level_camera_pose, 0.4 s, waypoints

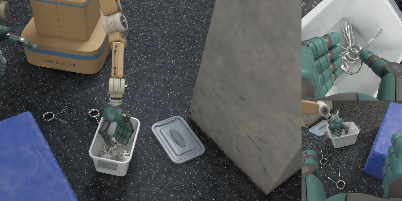R -526 998 1171, 76 41 -50, -53 -5 -85, 156, tips 0 -96 181, 43 93 184, 14 93 184, -14 93 184, -43 93 184. L -79 1316 966, -1 86 -52, -79 -32 -52, 40, tips 0 32 178, 43 -34 183, 14 -34 183, -14 -34 183, -43 -34 183. Camera 1454, 5 73 68, 100 -8 0
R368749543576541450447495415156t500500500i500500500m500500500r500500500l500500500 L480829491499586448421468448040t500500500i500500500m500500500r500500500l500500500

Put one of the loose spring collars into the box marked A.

R369749543576541450447495415156 L481835492499586448421468448025t500489498i500505499m500505499r500505499l500507499
